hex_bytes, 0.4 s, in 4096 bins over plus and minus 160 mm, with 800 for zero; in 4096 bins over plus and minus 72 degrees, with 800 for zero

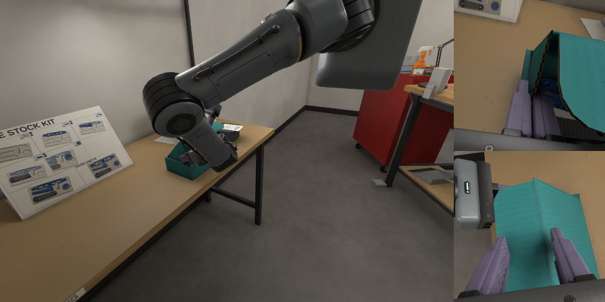R -124 326 827, -39 81 -43, -83 -11 56, 50. L -188 417 756, -74 46 50, 56 0 83, 6. Base. Camera 509, -2 46 89, 100 4 0

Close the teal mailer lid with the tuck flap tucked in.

80080080080080080076E7FF8017EB7FE7FC801C6E800800800
